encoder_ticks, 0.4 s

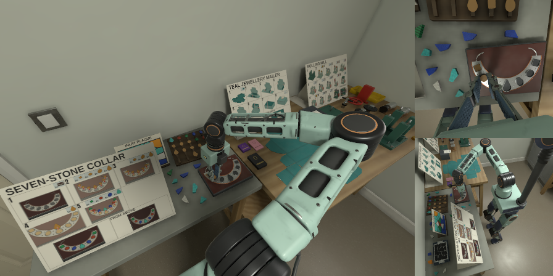R joints 84 75 82 127 -83 75 31, 379 -150 911, 0 0 -100, 16 -99 0, 19. Torso joints 415. Base. Head -29 43. Camera -7 95 1557, 64 -35 -68, -48 -88 0
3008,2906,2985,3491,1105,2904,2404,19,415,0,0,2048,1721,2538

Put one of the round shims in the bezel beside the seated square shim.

3007,2906,2982,3491,1103,2902,2404,24,415,0,0,2048,1722,2538
